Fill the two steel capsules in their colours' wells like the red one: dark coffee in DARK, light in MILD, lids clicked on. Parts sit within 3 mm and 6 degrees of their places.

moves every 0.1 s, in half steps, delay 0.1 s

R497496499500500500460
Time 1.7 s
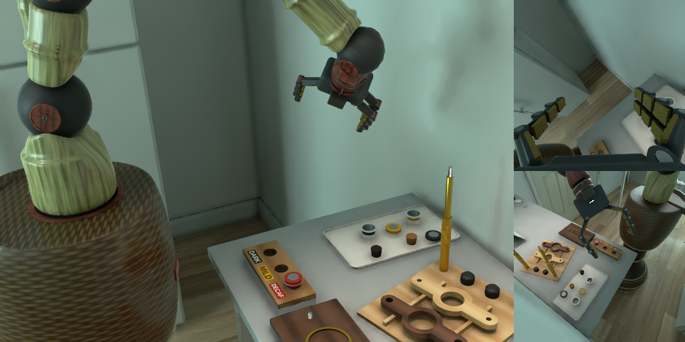C528 R526635569487568572590538480132e458516518

R505508491497506497460
R515528483490512496460
R524550475484518493500
R533566471481522491460
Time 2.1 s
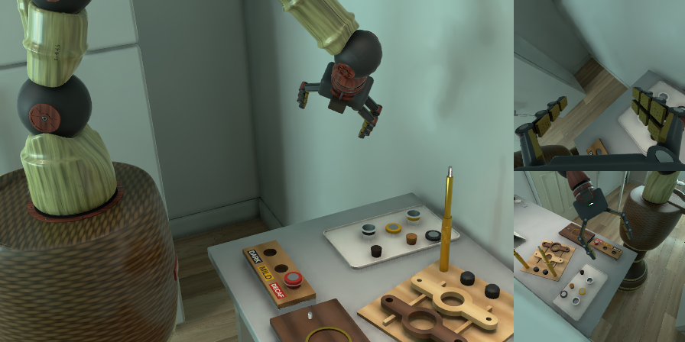C528 R529639566493572569590535473123e458516518

R535580468481526491460
R532590467479526491460
R530598468476526490460
R528600473476528488464
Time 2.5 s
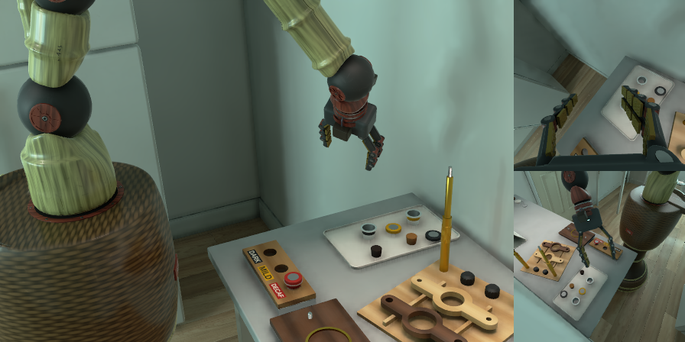C528 R537658560509581558585525453087e462521519

R523602477478528488500
R518600480478528489500
R513590484478526489500
R510574487480524489500
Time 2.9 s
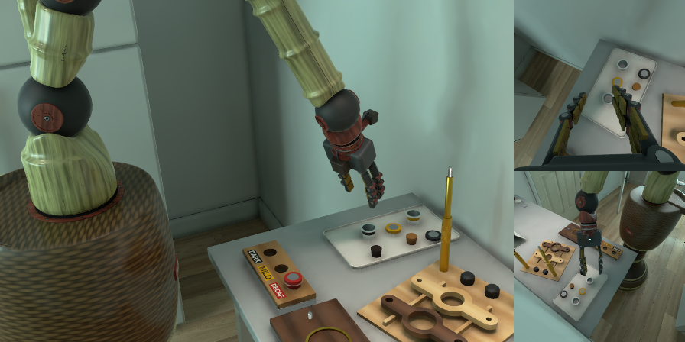C528 R542680556525588542574510434056e468530522

R502556490485518491500
R500538494491512495500
R500520496495506498500
R500508496
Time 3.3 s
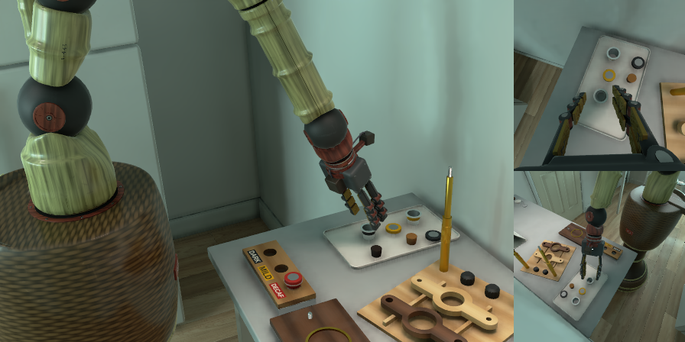C528 R543691554533590530567501426056e468538527

R499498498
hold
R497496499
hold
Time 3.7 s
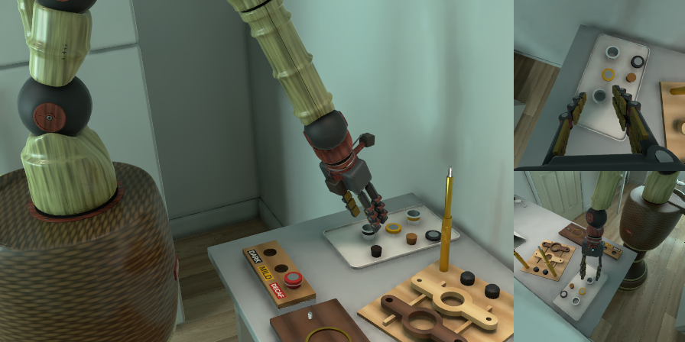C528 R543692554533590529567500425056e469539527

hold
hold
hold
R497494497
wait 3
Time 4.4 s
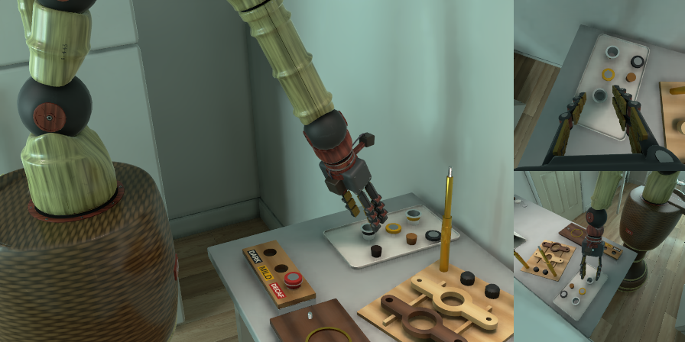C528 R543692554533590529567500425056e468539527

R499508498500500500494
R500518500
R500522500
R499520498
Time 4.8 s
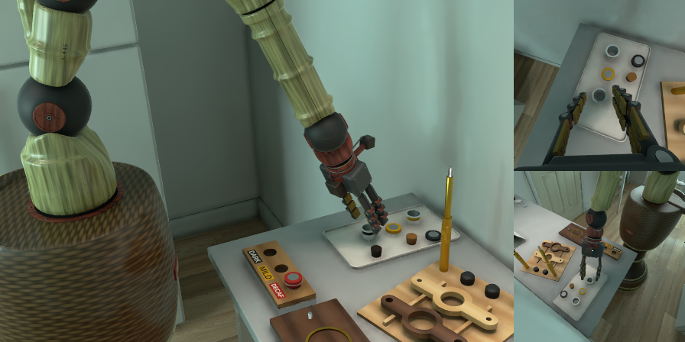C528 R543694554533590529567500425056e469541527

R499514498
R497508497
hold
hold
